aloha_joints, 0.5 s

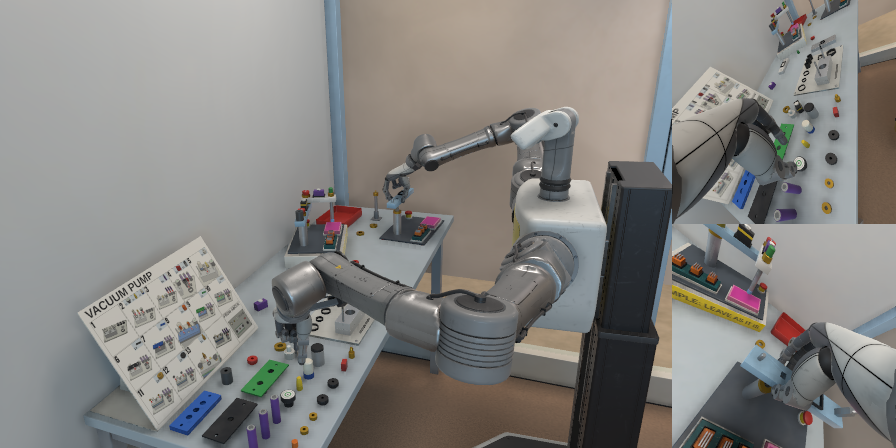R joints 91 109 -106 110 76 -39 36, 553 -632 929, 0 -7 -100, 99 -15 1, 28, tips 15 29 134, 25 72 135, 6 73 135, -11 46 60. L joints 55 97 -51 120 112 -50 -20, 545 376 932, 0 0 -100, -59 81 0, 18, tips 15 -27 134, 17 -75 135, 7 -47 80, -11 -44 71. Torso joints 598. Base. Camera 145 1240 1583, 31 -88 -36, -95 -31 -5
[0.957, 1.694, -0.894, 2.099, 1.958, -0.874, -0.354, 0.17, 0.015, -0.027, 0.134, 0.017, -0.075, 0.135, 0.007, -0.047, 0.080, -0.011, -0.044, 0.071, 1.580, 1.911, -1.856, 1.915, 1.322, -0.679, 0.630, 0.27, 0.015, 0.029, 0.134, 0.025, 0.072, 0.135, 0.006, 0.073, 0.135, -0.011, 0.046, 0.060, 0.598, 0.000, 0.000, 0.000]

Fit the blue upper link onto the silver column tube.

[0.957, 1.695, -0.894, 2.099, 1.958, -0.874, -0.355, 0.18, 0.015, -0.027, 0.134, 0.017, -0.075, 0.136, 0.007, -0.047, 0.080, -0.011, -0.044, 0.071, 1.566, 1.906, -1.863, 1.916, 1.301, -0.661, 0.648, 0.12, 0.016, 0.064, 0.120, 0.023, 0.054, 0.129, 0.006, 0.055, 0.128, -0.011, 0.046, 0.060, 0.598, 0.000, 0.000, 0.000]
